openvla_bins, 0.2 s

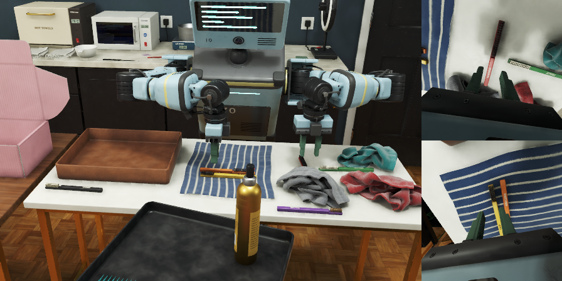R 13 50 1297, 0 91 42, 10 -41 90, 30. L 317 37 1333, -1 90 43, 100 -1 3, 35. Base. Camera 1477, 1 -90 -43

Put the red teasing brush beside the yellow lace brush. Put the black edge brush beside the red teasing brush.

99 119 121 128 128 128 70 128 128 128 128 128 128 81 128 128 128
